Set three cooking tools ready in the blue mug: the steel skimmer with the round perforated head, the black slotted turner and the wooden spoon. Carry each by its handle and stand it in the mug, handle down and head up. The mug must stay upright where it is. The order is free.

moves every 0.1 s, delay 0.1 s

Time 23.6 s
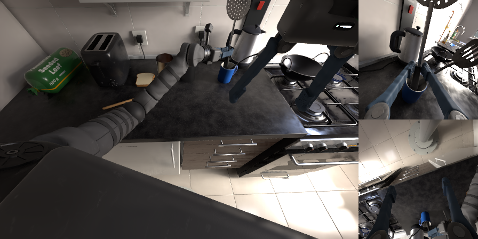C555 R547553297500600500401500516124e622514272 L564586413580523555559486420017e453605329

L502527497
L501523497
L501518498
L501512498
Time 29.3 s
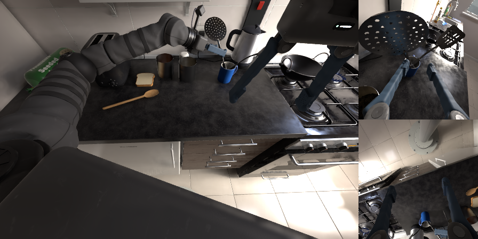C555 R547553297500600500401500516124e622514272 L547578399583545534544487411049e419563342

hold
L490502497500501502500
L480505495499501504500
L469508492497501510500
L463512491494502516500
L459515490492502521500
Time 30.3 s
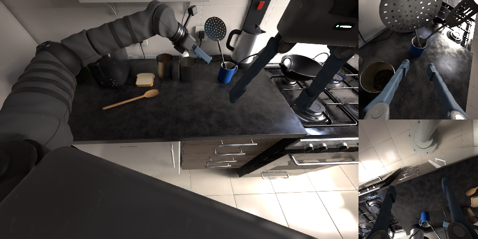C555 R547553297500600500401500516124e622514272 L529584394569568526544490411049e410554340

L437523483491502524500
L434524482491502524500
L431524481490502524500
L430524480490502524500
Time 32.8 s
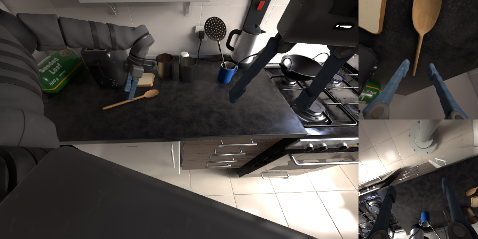C555 R547553297500600500401500516124e622514272 L437615366457588480541500409049e399534333

L500516505500500500487
L500522505
L500525503
L499524502
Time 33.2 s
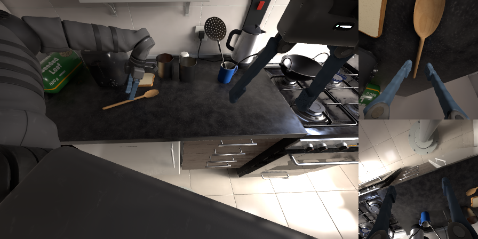C555 R547553297500600500401500516124e622514272 L437619367457588480541500409036e400536334

L500519501
L500513500
L500508500
hold
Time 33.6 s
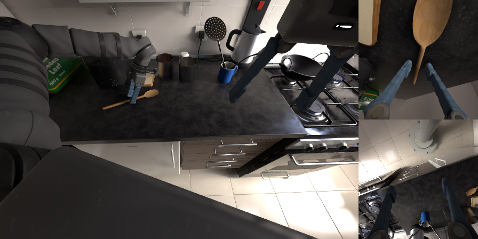C555 R547553297500600500401500516124e622514272 L437625368457588480541500409036e400540335

hold
L500503500500500500490
L500503500500500500490
L500503500500500500490
hold
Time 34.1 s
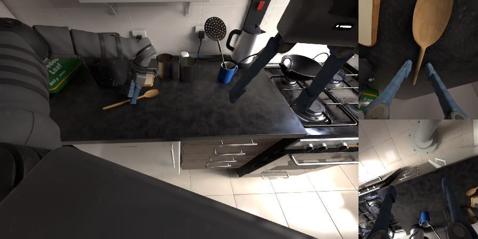C555 R547553297500600500401500516124e622514273 L437625368457588481541500409036e400540335

L499503500500500500474
hold
hold
hold
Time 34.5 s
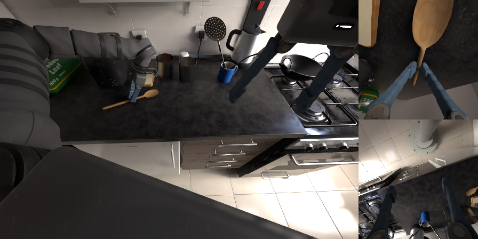C555 R547553297500600500401500516124e622514272 L437626368457588481541500409010e400540335

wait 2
L500493500
L502483499
L512466498501499499500
L523452497502498497500
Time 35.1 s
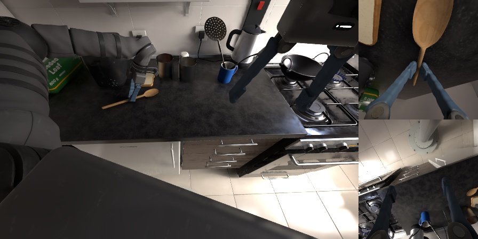C555 R547553297500600500401500516124e622514272 L437623367458588480542500409010e400540335

L534447497505494493500
L542448497508490489500
L548451498510487486500
L552453499511486484500
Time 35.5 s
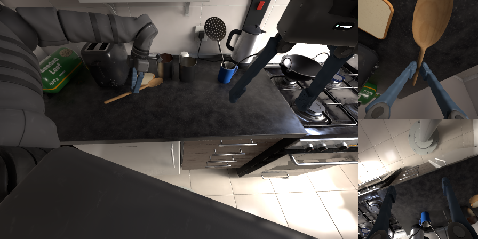C555 R547553297500600500401500516124e622514272 L448607367466593484548502412010e401533334

L556454500512486483500
L559454501512487483500
L561455503512488484500
L563456504512490485500
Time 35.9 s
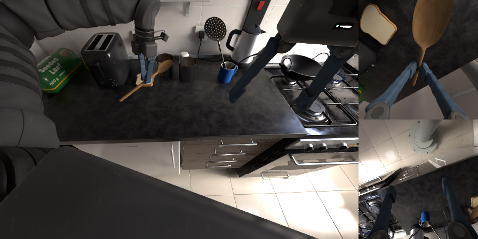C555 R547553297500600500401500516124e622514272 L466593367485599493561503421010e401530333

L564458506512491485500
L564459507512491486500
L565461509512492486500
L566463511512492487500
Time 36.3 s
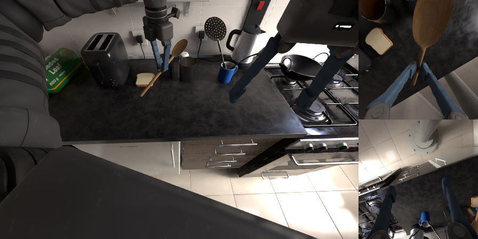C555 R547553297500600500401500516124e622514272 L486579369500600505569503428010e407528336

L567465513512493487500
L567466515513494487500
L567468516513494487500
L568469518514495487500
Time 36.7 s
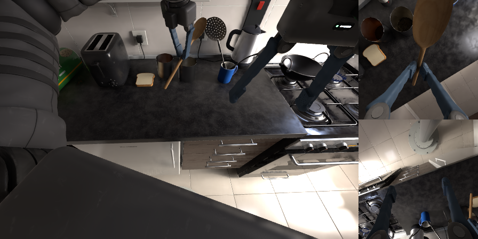C555 R547553297500600500401500516124e622514272 L507568373513597518575503434010e418525339

L568471520514495488500
L568473522515496488500
L568476525515496488500
L568478528516496488500
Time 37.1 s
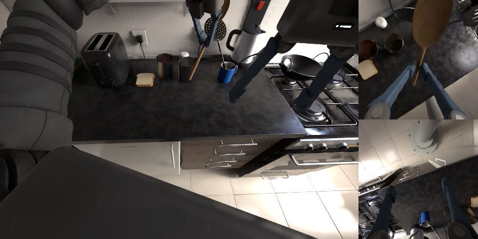C555 R547553297500600500401500516124e622514272 L528559379523591534579502439010e432523342

L568481531517497488500
L568485533519497489500
L567489536520498489500
L565494539522498489500
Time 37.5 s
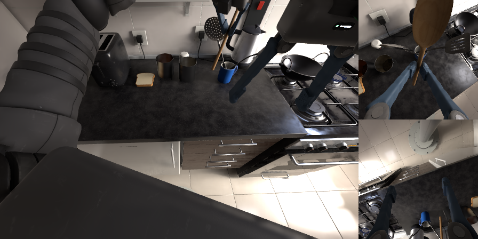C555 R547553297500600500401500516124e622514272 L550553389532580550581503442010e447523343

L561499541523499489500
L557505541524500489500e535523500
L549512540525501490500e528520500
L541518536524502492500e522516499
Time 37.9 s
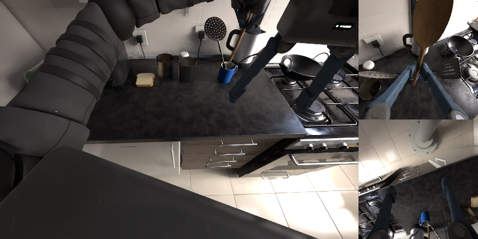C555 R547553297500600500401500516124e622514272 L569553401540562567583507445010e462528343

L529525529518502495500e516512499
L518527521511502497500e511508499
L509522513e506505499
hold
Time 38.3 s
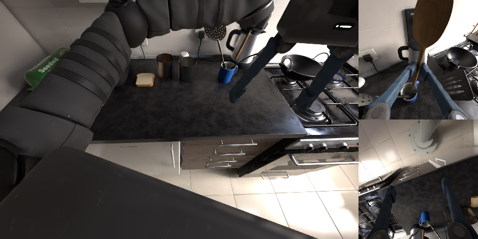C555 R547553297500600500401500516124e622514272 L579560410544546577583512445010e468533342

L501505502501500500500
hold
hold
hold
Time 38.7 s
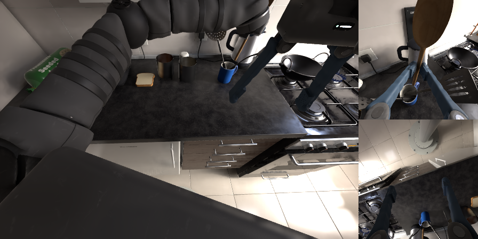C555 R547553297500600500401500516124e622514272 L579562411544545577583513445010e469533342

L498505500
L496511500501500501500e497498500
L495520500501500502500e497498500
L495526501e497501501
L497530503
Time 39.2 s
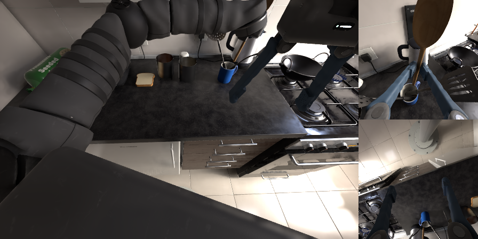C555 R547553297500600500401500516124e622514272 L579565411544545578583514445010e468533342

L498532505
L499533505e502512502
L499533504e503508501
L497532504e502508501
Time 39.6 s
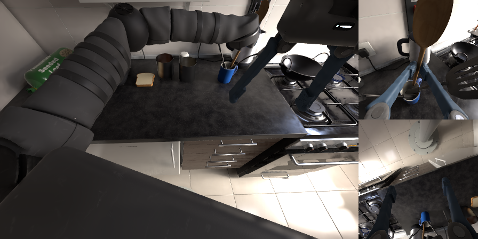C555 R547553297500600500401500516124e622514272 L578573412544545578582515445010e468536343

L497531504
L496529503
L497525502
L498519502
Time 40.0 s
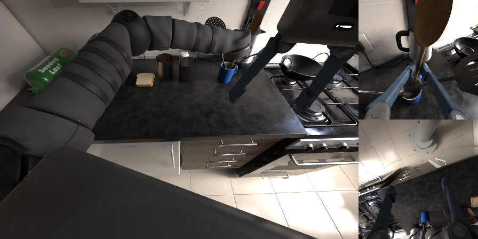C555 R547553297500600500401500516124e622514272 L577584413544545578582515445010e469539343

L498513501
L499508501
hold
hold
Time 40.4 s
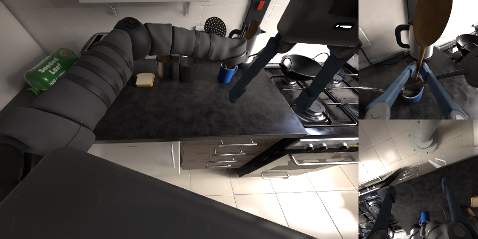C555 R547553297500600500401500516124e622514272 L576590414544545578582515445010e469543343

L499502500500500500520
L499503500
L496502496
L493500490
L488493479
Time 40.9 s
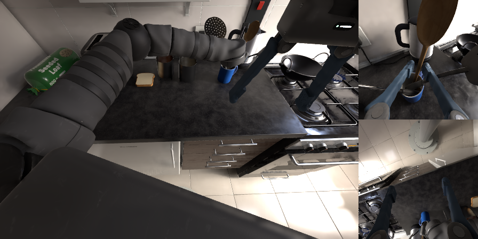C555 R547553297500600500401500516124e622514272 L576590413544545578582515445030e468543344

L482490467e480477502
L477488456e478462499
L472488449500500501540e480449494
L469487445500500501540e483441489
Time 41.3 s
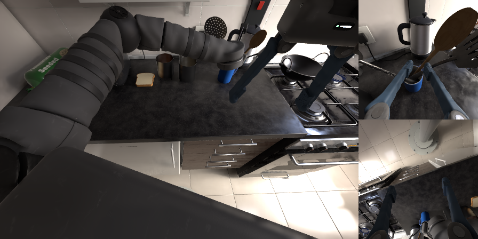C555 R547553297500600500401500516124e622514272 L570587403544545578582515445035e462537344

L468488445499500501540e487440485
L471491452499499501540e491448484
L477493462e495459485
L485496476e498474490
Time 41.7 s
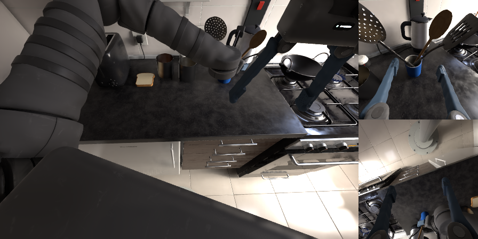C555 R547553297500600500401500516124e622514272 L561583387544545578582515445110e457520341

Le499486494
hold
hold
L500500500500500500500
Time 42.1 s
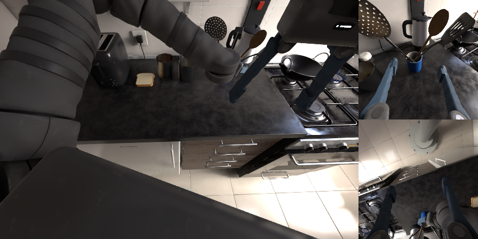C555 R547553297500600500401500516124e622514272 L558583382543545578582515445110e457513338

hold
hold
hold
hold
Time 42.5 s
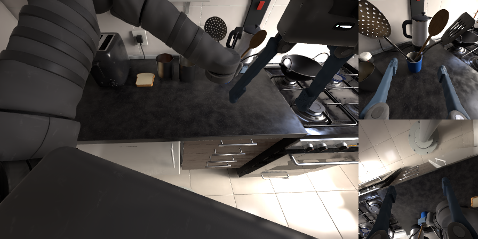C555 R547553297500600500401500516124e622514272 L558583382543545578582515445110e457513338

hold
hold
hold
hold
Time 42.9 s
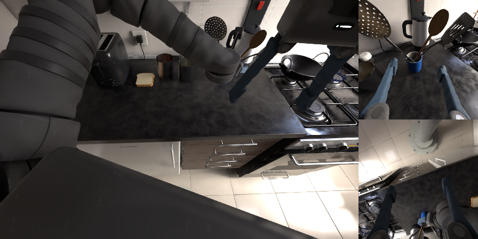C555 R547553297500600500401500516124e622514272 L558583382543545578582515445110e457513338

done
